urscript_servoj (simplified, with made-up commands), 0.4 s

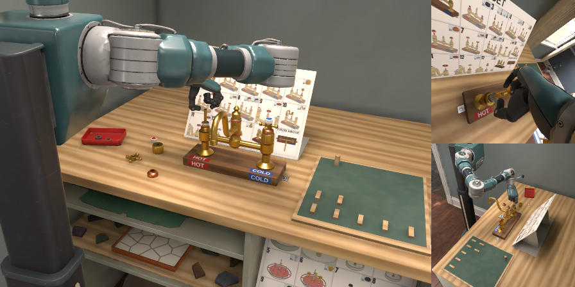R joints 77 47 -89 119 47 -108 120, 495 -184 1037, -1 0 -100, 60 -80 0, 17, tips 18 24 107, 18 68 108, 6 45 65, -10 42 58, -22 42 52. Torso joints 807. Base. Camera -636 -498 1512, 87 22 -45, 25 -97 2
servoj([1.3452, 0.8287, -1.5446, 2.0726, 0.8259, -1.8822, 2.1022])
rq_move(210)
set_thumb([0.018, 0.024, 0.107])
set_index([0.018, 0.068, 0.108])
set_middle([0.006, 0.045, 0.065])
set_ring([-0.010, 0.042, 0.058])
set_little([-0.022, 0.042, 0.052])
set_torso([0.807])
set_base([0.000, 0.000, 0.0000])

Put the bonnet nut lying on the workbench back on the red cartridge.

servoj([1.4917, 0.8359, -1.6148, 2.0889, 0.9371, -1.8777, 2.1180])
rq_move(213)
set_thumb([0.017, 0.025, 0.107])
set_index([0.017, 0.068, 0.107])
set_middle([0.006, 0.044, 0.073])
set_ring([-0.010, 0.041, 0.064])
set_little([-0.021, 0.039, 0.058])
set_base([0.000, 0.000, -0.0002])
